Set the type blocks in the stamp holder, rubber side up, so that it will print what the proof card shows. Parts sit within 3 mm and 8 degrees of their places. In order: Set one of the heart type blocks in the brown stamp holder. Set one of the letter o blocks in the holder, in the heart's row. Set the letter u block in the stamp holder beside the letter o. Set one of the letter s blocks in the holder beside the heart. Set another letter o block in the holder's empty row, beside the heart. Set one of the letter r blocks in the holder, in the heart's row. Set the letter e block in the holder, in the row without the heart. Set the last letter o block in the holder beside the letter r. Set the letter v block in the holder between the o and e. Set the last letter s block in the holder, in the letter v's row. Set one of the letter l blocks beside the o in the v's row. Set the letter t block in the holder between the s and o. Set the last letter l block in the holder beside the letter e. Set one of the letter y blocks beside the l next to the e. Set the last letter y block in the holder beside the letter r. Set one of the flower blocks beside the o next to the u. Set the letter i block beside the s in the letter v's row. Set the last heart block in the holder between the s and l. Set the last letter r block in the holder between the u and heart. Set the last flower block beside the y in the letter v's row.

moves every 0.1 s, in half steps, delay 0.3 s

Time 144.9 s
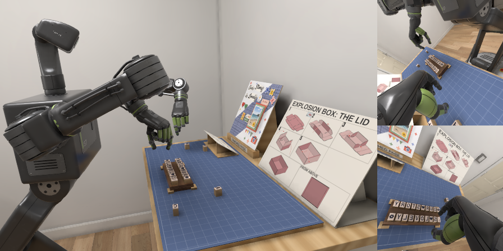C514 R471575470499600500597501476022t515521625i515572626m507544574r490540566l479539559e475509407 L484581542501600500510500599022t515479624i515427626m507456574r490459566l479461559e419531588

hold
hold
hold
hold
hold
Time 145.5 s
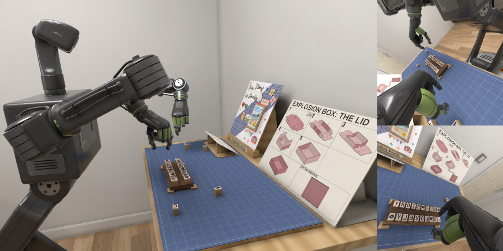C514 R471575470499600500597501476022t515521625i515572626m507544574r490540566l479539559e475509407 L484581543501600500510500599022t515479624i515427626m507456574r490459566l479461559e419531588

done
